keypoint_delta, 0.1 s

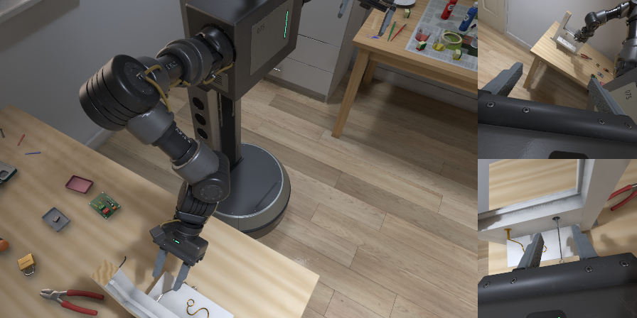R -167 790 250, -36 72 -60, -85 0 52, 49. L 330 517 849, -40 39 -83, -91 -26 31, 110. Camera 974, 0 80 60, 100 0 0

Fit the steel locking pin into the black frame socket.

R518474528505500496491499504 L500500500
